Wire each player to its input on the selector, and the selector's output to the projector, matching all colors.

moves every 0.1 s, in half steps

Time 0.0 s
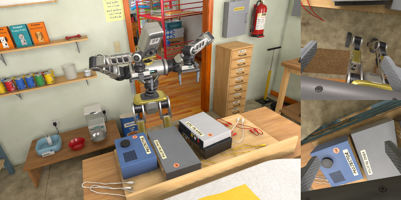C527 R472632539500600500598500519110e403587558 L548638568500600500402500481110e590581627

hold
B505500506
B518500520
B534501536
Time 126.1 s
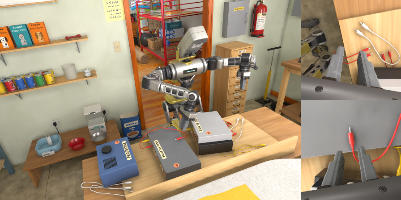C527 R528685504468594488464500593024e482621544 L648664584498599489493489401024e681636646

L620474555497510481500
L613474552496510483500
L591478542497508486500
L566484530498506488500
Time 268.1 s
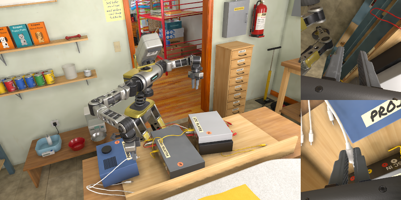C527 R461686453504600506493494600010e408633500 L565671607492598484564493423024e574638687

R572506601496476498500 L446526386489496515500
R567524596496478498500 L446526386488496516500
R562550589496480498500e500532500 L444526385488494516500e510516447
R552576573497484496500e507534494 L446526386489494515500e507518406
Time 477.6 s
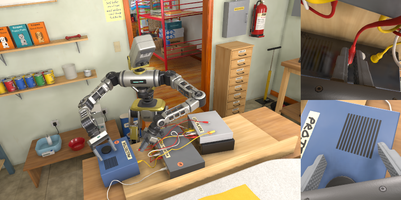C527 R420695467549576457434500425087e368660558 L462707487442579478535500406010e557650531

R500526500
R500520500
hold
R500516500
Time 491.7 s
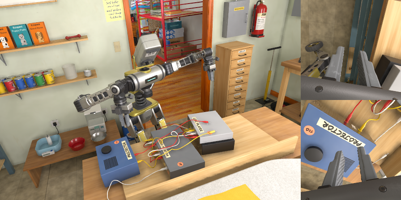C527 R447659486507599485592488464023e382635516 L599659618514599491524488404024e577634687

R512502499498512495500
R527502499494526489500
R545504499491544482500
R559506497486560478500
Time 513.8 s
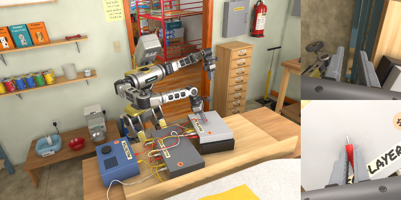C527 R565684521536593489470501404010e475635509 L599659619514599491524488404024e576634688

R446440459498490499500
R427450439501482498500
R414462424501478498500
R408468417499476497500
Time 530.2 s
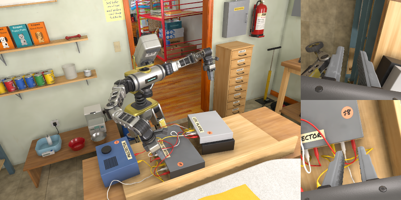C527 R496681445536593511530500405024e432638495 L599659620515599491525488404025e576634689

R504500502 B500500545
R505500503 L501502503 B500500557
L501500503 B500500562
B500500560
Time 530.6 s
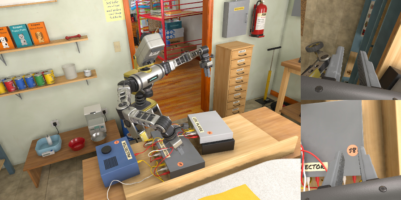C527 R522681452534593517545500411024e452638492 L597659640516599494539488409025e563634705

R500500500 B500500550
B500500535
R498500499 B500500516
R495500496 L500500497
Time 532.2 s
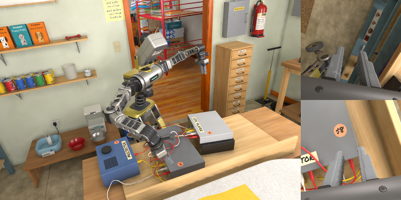C527 R502689442543590507517500401024e429641491 L593659654516599495549488414025e553634715

R389522452501536493500
R387522450500536494500
R387522450500534494500
R389526452500534494500
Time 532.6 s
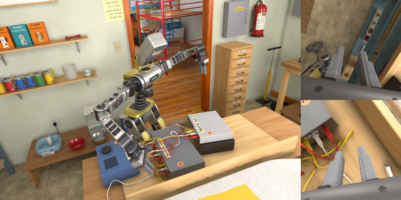C527 R478694432548588495490500400024e414639496 L593659654516599495549488414025e553634715

R390532450500534494500
R393538453500534494500
R400540457498530496500
R422532465497524497500
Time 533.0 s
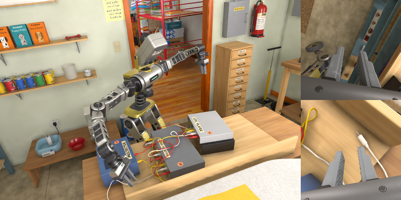C527 R455702422549586483467501406024e409638499 L593659654516599495549488414025e553634715

R447522476497516497500
R472512489498508499500
hold
hold
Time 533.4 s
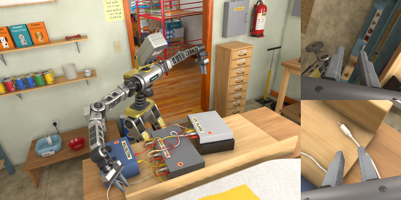C527 R448705419549585478460500409024e409638499 L593659654516599495549488414025e553634715

hold
hold
R506500500496496502500
R511500502492490503500
R519498503485484505500
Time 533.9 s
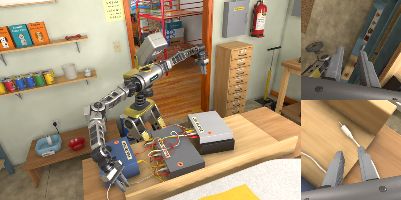C527 R449705419548585478463497407024e408638499 L593659654516599495549488414025e553634715

R521498503479482506500
R521498503482484503500
R514500502487488502500
R507500501493494502500
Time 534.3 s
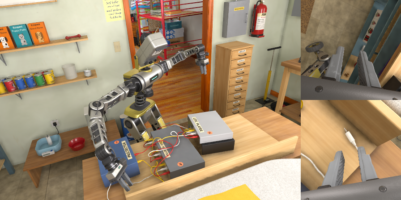C527 R453704419549583473474484405024e406637500 L593659654516599495549488414025e553634715

R502500501497498500500
hold
hold
R515524492500500500506
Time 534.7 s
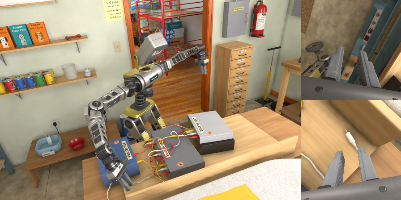C527 R454704419549583472475483405024e406636500 L593659654516599495549488414025e553634715

R531546485
R544560480
R541558477
R529548485
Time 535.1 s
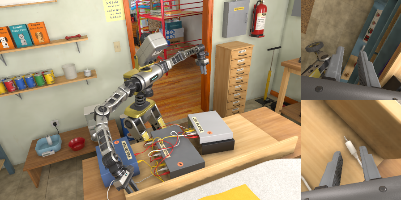C527 R461715415549583472475483405030e416644495 L593659654516599495549488414025e553634715

R514532493
R503514497
R501504498
hold
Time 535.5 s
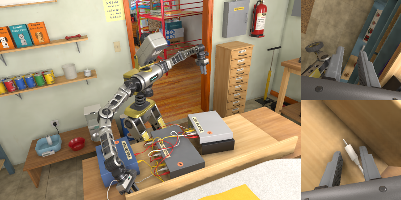C527 R463719415549582472475483405030e419646494 L593659654516599495549488414025e553634715

R501504498500500500470
hold
R500504500
hold
hold
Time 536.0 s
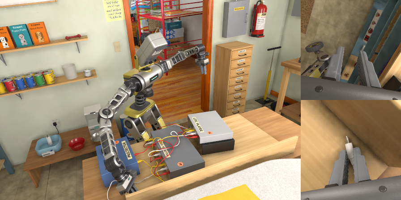C527 R463719414549582472475483405010e419647494 L593659654516599495549488414025e553634715

hold
R497480503
R495454509
R497426516
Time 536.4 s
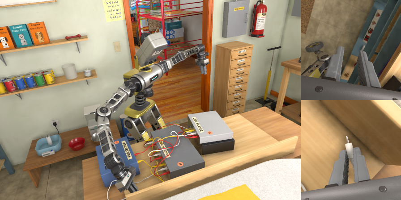C527 R462713415549583472475483405010e416644495 L593659654516599496549488414025e553634715

R503414527503500500500
R520406538507500501500
R538404551511500502500
R556406561513500503500
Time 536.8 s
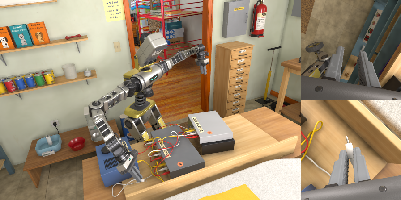C527 R468693425548585476475487404010e407637500 L593659654516599496549488414025e553634715

R566416567513500503500
R583438569513500500500
R598460571511500499500
R607482568508500499500
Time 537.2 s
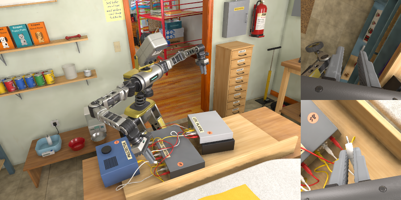C527 R483682437547587482475494403010e408636499 L593659654516599496549488414025e553634715

R611496567507502501500
R613506565507502501500e555512473 Le502500501
R611510564506500500500
R601516555504500498500
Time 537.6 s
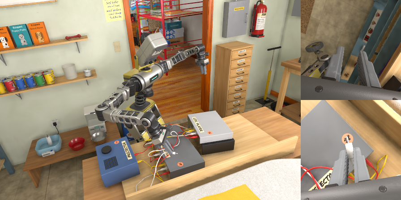C527 R510682453546588486474499403010e418638494 L593659654516599496549488414025e553634715

R587534546
R576546534503500500500
R567554526
R548554518
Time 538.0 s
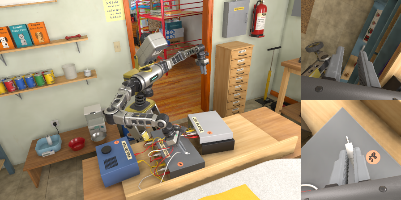C527 R526692460546588488474500403010e431643490 L593659654516599495549488414025e553634715

R528554511
R510544503
R502532501
R498516499
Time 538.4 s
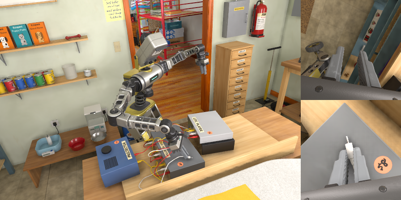C527 R528700461546588488474500403010e434646490 L593659654516599495549488414025e553634715

hold
hold
R500502500500500500514
hold
hold
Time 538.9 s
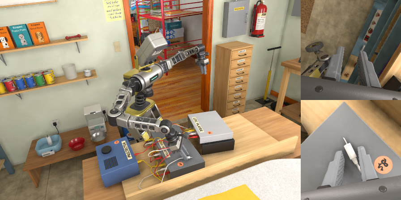C527 R528701461547588488474500403024e434646490 L593659654516599495549488414025e553634715

hold
R500496500
R500480500
R496462502
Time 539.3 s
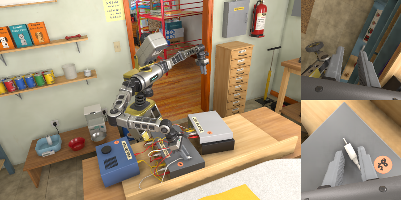C527 R528700461546588488474500403024e434645490 L593659654516599495549488414025e553634715

R479444506
R462438510
R460444510
R469462508
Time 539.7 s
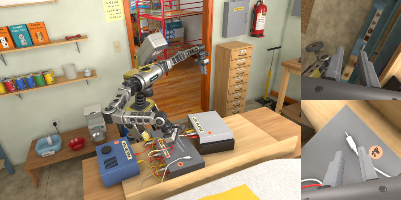C527 R521687462547588487474500403024e427642491 L593659654516599495549488414025e553634715

R483482504
hold
R500500500
hold
R499498502
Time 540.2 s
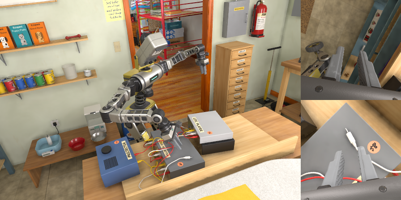C527 R519685463547588488474500403024e425641492 L593659654516599495549488414025e553634715

R492494506499490504500
R483488514499476510500
R469480524500458516500
R456472530497446521500
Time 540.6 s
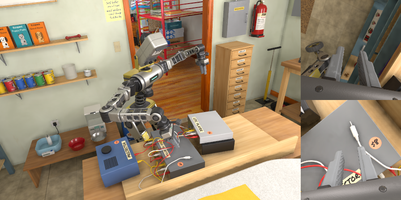C527 R516682466542591495491499400024e424640492 L593659654516599495549488414025e553634715

R450466534493436523500
R449466535492432525500
R447466534488432524500
R446464533486432522500
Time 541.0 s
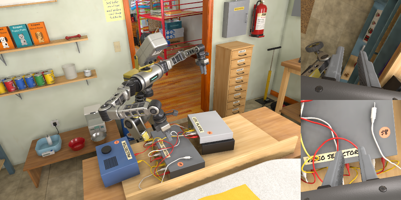C527 R505675473526597505538495408024e424638492 L593659654516599496549488414025e553634715

R446464533483430520500
R448464529480430517500
R450464528478430513500
R450464528477430512500
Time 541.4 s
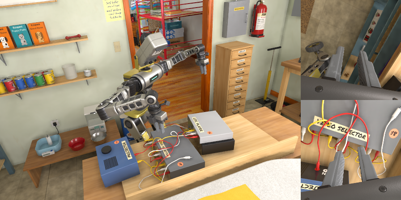C527 R494667479512599500579491440024e420636493 L593659654516599496549488414025e553634715

R451464526477432509500
R458466524479438506500
R469474518483452501500
R478482513489466501500
